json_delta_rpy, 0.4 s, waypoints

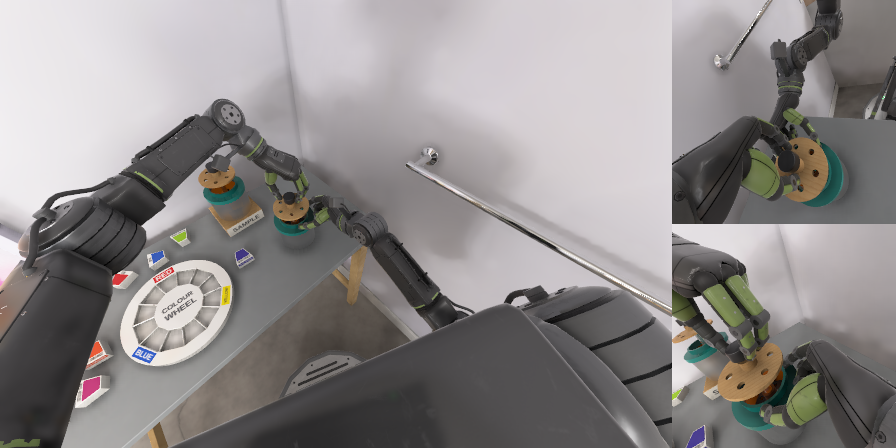R 512 -87 101, 33 76 -55, 93 -38 4, 41, tips 23 9 124, 19 85 126, 7 44 72, -10 40 64, -21 40 58. L 528 -54 181, 1 1 -100, 39 92 1, 33, tips 16 -20 125, 24 -69 126, 7 -68 126, -10 -42 56, -22 -41 51. Base. Camera 89 -27 610, 57 -21 -79, -34 -94 0

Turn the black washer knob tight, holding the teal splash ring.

{"right": {"position": {"x": -1.2, "y": 1.2, "z": -15.3}, "rotation": {"roll": -1.2, "pitch": 2.6, "yaw": -0.2}, "grip": 0.40, "thumb": {"thumb_x": -8.0, "thumb_y": 1.4, "thumb_z": 0.1}, "index": {"index_x": -4.0, "index_y": -0.1, "index_z": -0.1}, "middle": {"middle_x": 0.0, "middle_y": 0.0, "middle_z": 0.1}, "ring": {"ring_x": -0.1, "ring_y": 0.9, "ring_z": -0.8}, "little": {"little_x": 0.3, "little_y": 0.0, "little_z": 0.0}}, "left": {"position": {"x": 0.4, "y": 0.4, "z": -1.2}, "rotation": {"roll": -0.3, "pitch": 0.1, "yaw": 40.5}, "grip": 0.38, "thumb": {"thumb_x": -1.0, "thumb_y": -1.0, "thumb_z": 0.0}, "index": {"index_x": 0.1, "index_y": -4.7, "index_z": 0.0}, "middle": {"middle_x": 0.0, "middle_y": -4.7, "middle_z": 0.1}, "ring": {"ring_x": 0.1, "ring_y": 1.7, "ring_z": 7.6}, "little": {"little_x": 0.8, "little_y": 1.6, "little_z": 6.3}}, "base": {"forward": 0.3, "left": -0.5, "turn_left": 0.0}}
